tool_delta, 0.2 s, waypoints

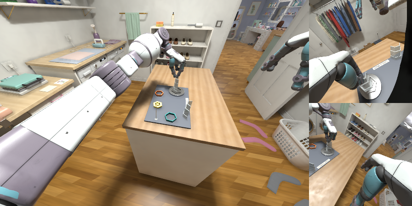R 450 166 342, 0 100 0, 16 0 99, 119, tips 21 -14 152, 30 130 154, 6 130 155. L 149 328 665, 3 99 -12, -97 5 23, 0, tips 21 -52 152, 25 -65 154, 9 -54 86. Camera 472, 0 66 75, 100 0 0

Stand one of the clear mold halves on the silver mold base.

R500500500500500500500 L500500503502495495500t501503500i500497500m500500503
